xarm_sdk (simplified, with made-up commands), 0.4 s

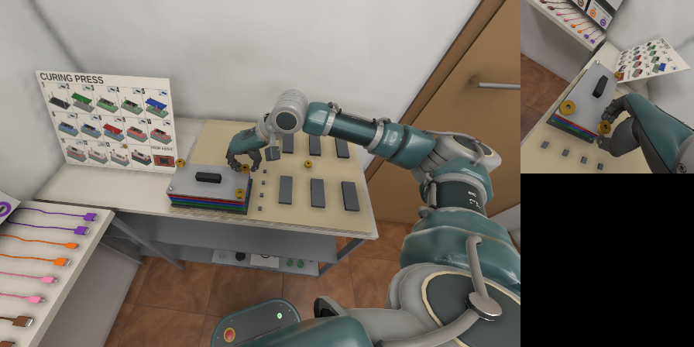R 482 -90 110, 0 0 -100, 48 88 0, 28, tips 15 25 124, 24 68 125, 6 69 125, -10 41 58, -22 40 54. Base. Head -17 53. Camera 123 -26 569, 57 -17 -80, -29 -96 0
arm.set_servo_cartesian([482.0, -90.4, 109.8, -179.8, 0.1, 151.4])
arm.set_gripper_position(252)
arm.move_thumb(14.7, 24.9, 124.4)
arm.move_index(23.6, 68.0, 124.9)
arm.move_middle(5.7, 68.7, 125.0)
arm.move_ring(-9.6, 40.6, 58.4)
arm.move_little(-21.9, 40.4, 53.5)
base.move(0.0, 0.0, 0.0)
head.move(-17.1, 53.3)

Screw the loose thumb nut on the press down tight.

arm.set_servo_cartesian([483.7, -91.0, 109.4, -179.8, 0.0, 199.5])
arm.set_gripper_position(263)
arm.move_thumb(14.8, 24.6, 124.4)
arm.move_index(23.6, 69.0, 125.2)
arm.move_middle(6.7, 69.7, 125.0)
arm.move_ring(-9.6, 40.2, 63.7)
arm.move_little(-20.5, 38.0, 58.0)
base.move(0.0, 0.1, 0.0)
head.move(-17.0, 53.3)
